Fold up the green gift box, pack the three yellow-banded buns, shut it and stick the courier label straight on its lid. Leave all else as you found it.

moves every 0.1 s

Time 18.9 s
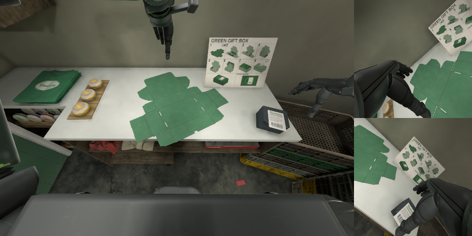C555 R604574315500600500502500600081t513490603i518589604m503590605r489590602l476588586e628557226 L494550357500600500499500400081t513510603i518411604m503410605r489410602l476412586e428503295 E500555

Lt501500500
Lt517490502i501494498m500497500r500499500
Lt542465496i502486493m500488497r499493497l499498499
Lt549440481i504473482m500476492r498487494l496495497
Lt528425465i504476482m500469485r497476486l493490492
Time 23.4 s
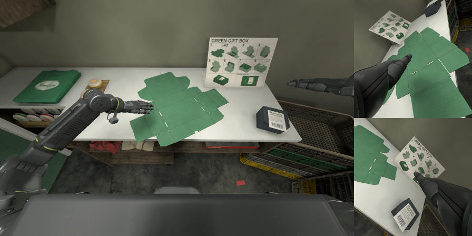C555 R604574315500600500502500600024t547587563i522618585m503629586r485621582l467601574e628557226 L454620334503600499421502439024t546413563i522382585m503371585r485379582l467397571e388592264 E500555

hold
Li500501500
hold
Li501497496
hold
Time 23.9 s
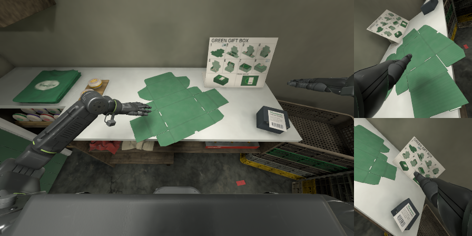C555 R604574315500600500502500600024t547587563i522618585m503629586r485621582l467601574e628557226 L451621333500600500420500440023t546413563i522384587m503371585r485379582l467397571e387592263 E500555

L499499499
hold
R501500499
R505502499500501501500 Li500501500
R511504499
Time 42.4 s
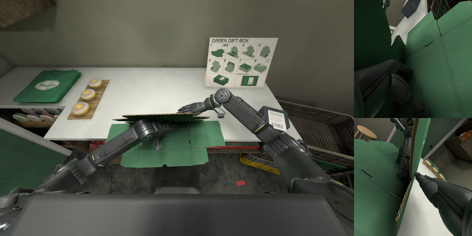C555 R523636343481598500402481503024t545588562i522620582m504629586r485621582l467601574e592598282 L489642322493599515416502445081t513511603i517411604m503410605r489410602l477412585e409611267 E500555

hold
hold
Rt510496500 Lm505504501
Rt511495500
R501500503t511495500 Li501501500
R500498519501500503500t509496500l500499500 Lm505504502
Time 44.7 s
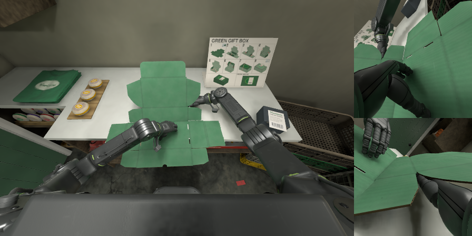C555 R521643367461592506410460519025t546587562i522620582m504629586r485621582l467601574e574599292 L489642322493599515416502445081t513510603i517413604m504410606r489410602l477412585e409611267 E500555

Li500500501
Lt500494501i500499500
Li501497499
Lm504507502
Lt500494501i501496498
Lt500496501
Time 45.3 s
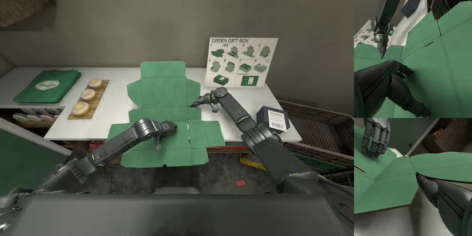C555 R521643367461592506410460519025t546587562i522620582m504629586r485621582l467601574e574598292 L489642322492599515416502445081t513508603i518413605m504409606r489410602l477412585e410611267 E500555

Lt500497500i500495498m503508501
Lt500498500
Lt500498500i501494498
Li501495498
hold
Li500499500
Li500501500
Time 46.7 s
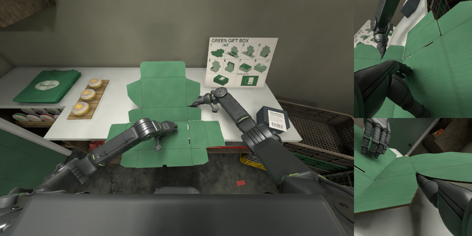C555 R521643367461592506410460519025t546587562i522620582m504629586r485621582l467601574e574598292 L489642322492599514416501446081t512510603i518410604m503410605r489410602l477412585e410611267 E500555

Lm504507503
hold
Lt502497500
hold
hold
hold
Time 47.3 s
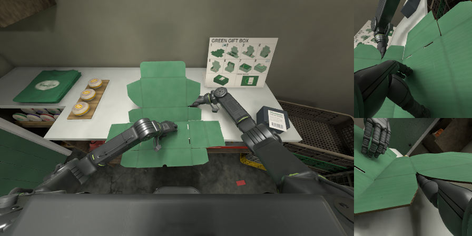C555 R521643367461592506410460519025t546587562i522620582m504629586r485621582l467601574e574598292 L489642322492599515416502446081t513509602i518411604m503410605r489410602l477412585e409611267 E500555

Lm504508502
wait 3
Lm504508501
Rt501500500
hold
hold
Lt502497501
hold
hold
Li499500500m504508502
hold
hold
R511498505500502499500 Lm504508503
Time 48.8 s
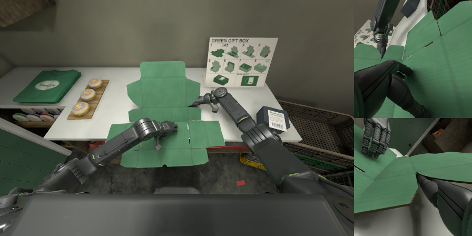C555 R521643367461592506410460519025t547587562i522620582m504629586r485621582l467601574e574599292 L489642322492599514416501446081t513510603i517411604m503410605r489410602l477412585e410611267 E500555

R529495513501505497500
R547493515501507495500t499500500
R558494511500509493500
R563496499499509492500e538493487 Li501500500m503509502
R562497487498509490500
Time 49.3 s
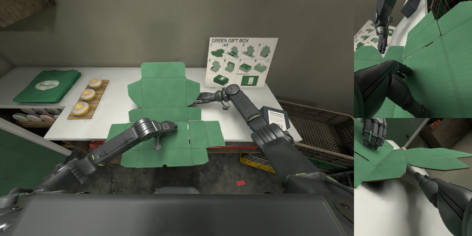C555 R541641370469595510410467528025t546587562i522620582m504629586r485621582l467601574e582596291 L489642322492599515416502446081t513509603i518411604m503410605r489410602l477412585e409611267 E500555

R551501471497506489500
R534507457496502487500 Lt503497501
R514508445496499489500
R499505438497499492500
R491497435498500496500
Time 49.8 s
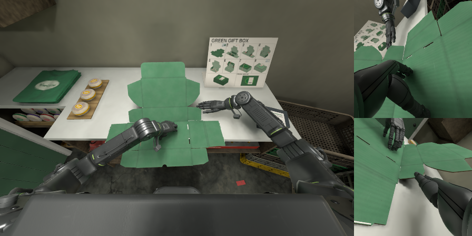C555 R551643352483598507407482533025t546587562i522620581m504629586r485621582l467602574e600596276 L489642322492599515416502446081t513510603i518411604m503411605r489410602l477412585e409611267 E500555

R489488435498502499500
R481481441499502500500l500499500
R469477450e521489477
R455481465499502501500 Lm504508502
R444489479499503501500i502501499l499503496
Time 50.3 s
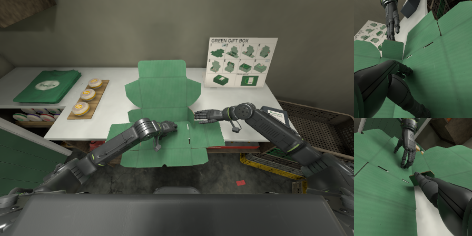C555 R540636333485599507408483536024t546587562i521620582m504629586r485621582l467599576e610594263 L489642322492599515416502446081t513510603i518411604m503411605r489410602l477412585e409611267 E500555

R449496490
R466499496500502501500m501501499 Lm504507502
R494501491500497501500
R523504481500492501500m501500500 Li500499500
R538505466500490501500m501499501
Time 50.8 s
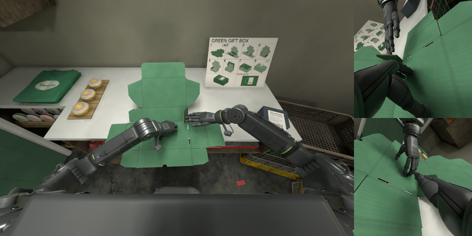C555 R532636330484598506408483535025t546587562i523621581m504629585r485621582l467601574e609596264 L489642322492599515416502446081t513509603i518411604m504410605r489410602l477412585e410611267 E500555

R541505453500494501500l500502497
R533504443501500502500m500500499 Lm503507502
R522503435501507502500
R512501444501508502500
R505499463500506502500
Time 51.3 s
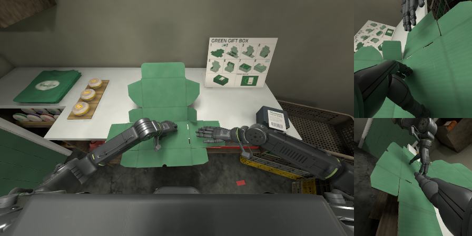C555 R544638307482598509409480537025t546587562i523621581m504629585r485621582l467601574e622582246 L489642323492599515416502446081t513509603i518410604m503410605r489410602l477412585e409611268 E500555

hold
hold
Lm504507501
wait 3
Li500501500
hold
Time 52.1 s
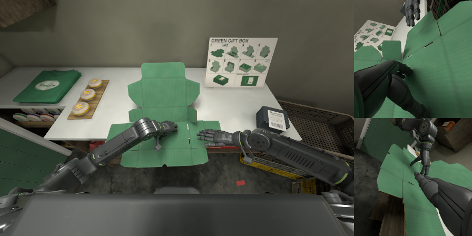C555 R544638305481598508410479538025t546587562i523621581m504629585r485621582l467602574e624578243 L489642322492599514416501446081t513509603i518411604m503410605r489410602l477412585e409611268 E500555

Lm504507502
Rl500499500
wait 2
Rl499503496
Lm504507503
Lt504497500i500501500
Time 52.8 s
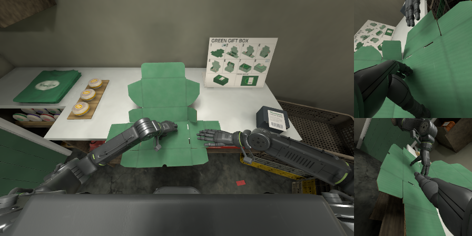C555 R544638305481598508410479538025t546587562i523621581m504629585r485621582l467601575e624578243 L489642323492599515416501446081t513509603i518411604m503410605r489410602l477412585e409611268 E500555

Li500502500
Li500501500
hold
Li500499500
hold
Li500500501
Li500499501
hold
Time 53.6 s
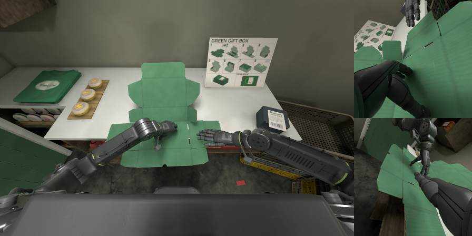C555 R544638305481598508410479538025t546587562i523621581m504629585r485621582l467601574e624578244 L489642323492599515416502446081t513509602i518411604m503410605r489410602l477412585e409611268 E500555

Lt503498501
hold
Lm503508502
hold
Lm503507501
Rl500499500
Li500498499
Lt502497500
R499500499l500503496
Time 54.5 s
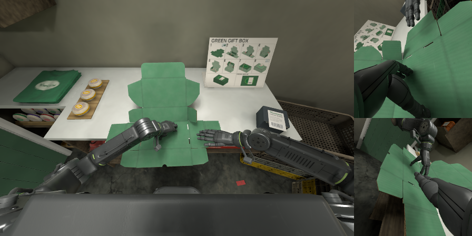C555 R544638305481598508410479538025t546587562i523621581m504629585r485621582l467599576e624578243 L489642322492599515416501446081t513509602i517412605m503411605r489410602l477412585e409611268 E500555

hold
R499499499 L499507497i500497499m504507502
R500495500e500494501 L500503497e502496500
R500488500e500487501 L500496498i501497499e502489500
R500479500l499502497e500479501 L500486498e502480500
R500470499e501472501 L499474498t500501501i500501500e501474502
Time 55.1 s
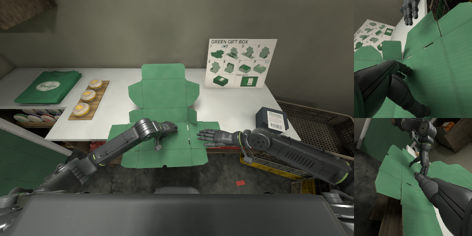C555 R544637304481598508410479538025t546587562i523621581m504629585r485621582l467601574e624577243 L489643322492599514416500446081t515507603i518409604m506413606r489410602l477412585e410610267 E500555

R499466498e501469501 L499467498t498503501m499499500e500471503
R499467498e500470501 L499467498t498503501m499495499e500471502
R499470499e500472500 L499470499t499502500m497494499e500471501
R499471499e499473500 L500471499t499501500e501471501
R500472499e499473500 L500472499e501471500
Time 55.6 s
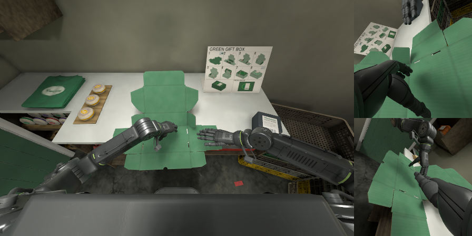C555 R544636304481598508410479538025t546587562i523621581m504629585r485621582l467601574e624577243 L489643321491599513416499446081t513510603i518411604m504411606r489410602l477412585e409611267 E500555

R500471499e499472500 L500471499e500471500
R499472499e499472501 L499471499e500471500
R499472499e499473501 L499472499e500471500
R499476499e499475501 L499476499e500472499
R499482499e498481500 L499482499e501477498
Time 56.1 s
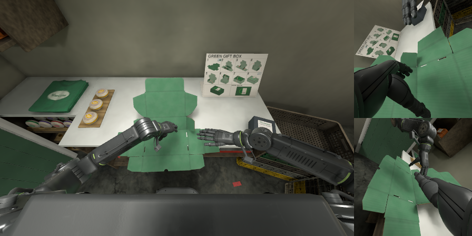C555 R544636304481598508410479538025t546587562i523621581m504629585r485621582l467601574e624577243 L489643321491599513416499446081t513510603i518411604m504411606r489410602l477412585e409611267 E500555

Le501486498
hold
Rl500499500
hold
hold
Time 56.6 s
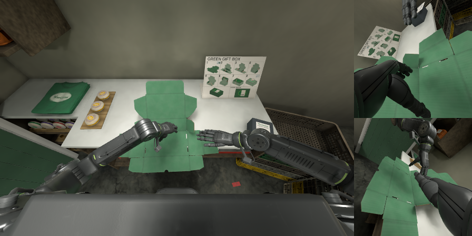C555 R544638304481598508410479538025t546587562i523621581m504629585r485621582l467600575e624578243 L489644321491599513416499446081t513510603i518411604m504411606r489410602l477412585e410611267 E500555

R500499499l499503496
hold
L500500499
hold
hold
hold
Rl500502497
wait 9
R493509479500503500500 L497503501498507499500
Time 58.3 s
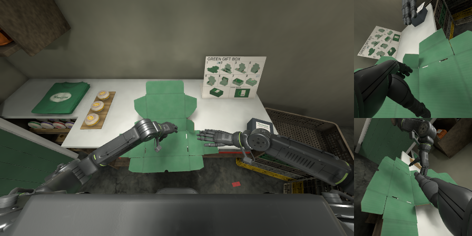C555 R544638304481598508410479538025t546587562i523621581m504629585r485621582l467601574e624578243 L489645321491599513416499446081t513510603i518411604m504411606r489410602l477412585e410611267 E500555

R486518459500507500500 L494506504496515499500
R479526444500509501500 L492509506494520498500
R475529438501510502500 L492511508493523497500
R473533439501509502500l500499500 L492514509493523497500
R472537442502509502500 L492518510493524497500
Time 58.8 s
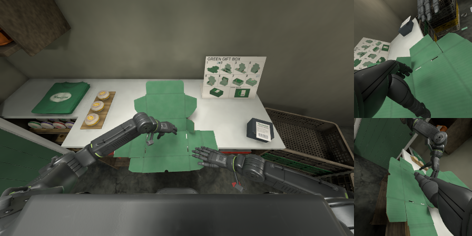C555 R536649283480597511416477549025t546587562i523621581m504629585r485621582l467600575e622582232 L487649324495600506404497472081t513510603i518411604m504411606r489410602l477412585e407607272 E500555

R471542447502509502500 L492527513493523497500
R470546451502509502500l499503496 L493537516494521497500
R468551456502508503500l499504495 L495546516496514498500
R467554461502507503500 L496550514
R467558466503505504500 L498547509499503499500
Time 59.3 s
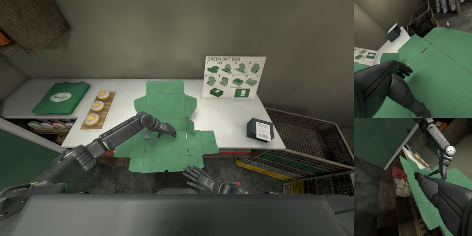C555 R524669267478596516423472557025t546587562i523621581m504629585r485621582l467601574e607598209 L485665330499600500400499494081t513511603i518411604m504411606r489410602l477412585e413606278 E500555

R467560472504504504500 L499539504
R466558479504503504500 L499525501
R464553487503502504500
R466541500
R471528513 Lm499501501
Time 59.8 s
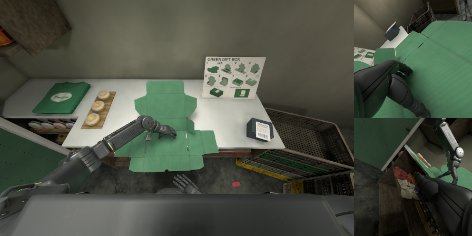C555 R510690262473594521426466558025t546587562i523621581m504629585r485621582l467601574e589611205 L485671332502600501400502494081t512511603i518411604m504409604r489410602l477412585e417609279 E500555

R477516523
R483509529 Lt501500500m499502502
R489504533l500499500
R495502534
R498500526l500502497 Lm498502503
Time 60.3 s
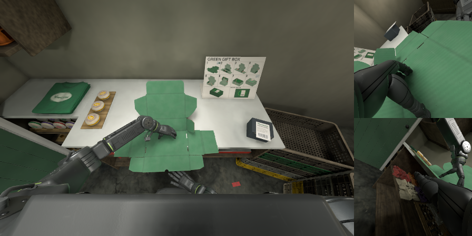C555 R505693273473594521426466558025t546587562i523621581m504629585r485621582l467599576e583618213 L485671332502600501400502494081t513511603i518411604m504409604r489410602l477412585e416609278 E500555

hold
Lt501499500
R501500503 L500509499499500504500
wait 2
Lm498503503
Lt501498501
hold
R501501502 Lt501497500m497503502
